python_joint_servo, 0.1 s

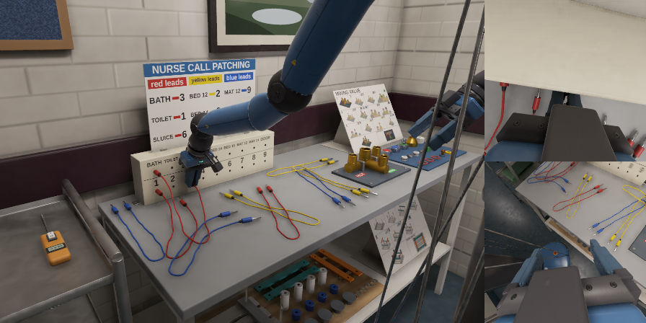R joints -24 -17 128 40 -94 -62, 284 34 1042, -6 68 -73, 100 9 0, 94. L joints 55 23 50 5 -50 -12, 410 668 830, 28 29 -92, 72 -69 0, 12. Torso joints 817. Base. Camera -561 358 1269, 93 14 -35, 15 -99 0
right.servo_j([-0.422, -0.293, 2.241, 0.703, -1.635, -1.079])
right.gripper.move(0.094)
left.servo_j([0.965, 0.410, 0.865, 0.081, -0.868, -0.202])
left.gripper.move(0.012)
torso.move(0.817)
base.move(0.000, 0.000, 0.000)

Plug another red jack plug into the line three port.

right.servo_j([-0.419, -0.296, 2.243, 0.705, -1.635, -1.082])
left.servo_j([0.967, 0.395, 0.891, 0.088, -0.871, -0.209])
left.gripper.move(0.026)
